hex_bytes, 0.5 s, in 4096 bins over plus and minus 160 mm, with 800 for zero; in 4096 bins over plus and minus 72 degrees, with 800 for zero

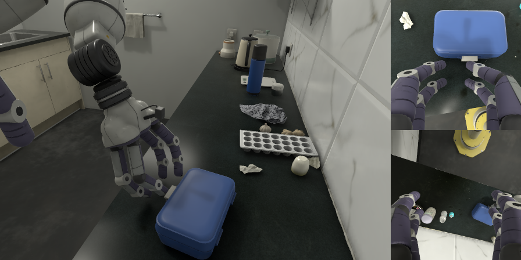R -220 143 109, 0 100 0, -9 0 100, 202, tips 29 -117 235, 29 116 235, -29 116 235, -29 -116 235. L -80 446 469, 43 88 -18, -39 0 -92, 56, tips 29 41 235, 29 -41 235, -29 -41 235, -29 41 234. Camera 493, 1 52 86, 100 -3 0

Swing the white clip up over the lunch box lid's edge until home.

7FF8018008008008000008008008008008008008008008008008008007B57DF7388037C68027777FF9A77F080068F8008006827F980097D7FF
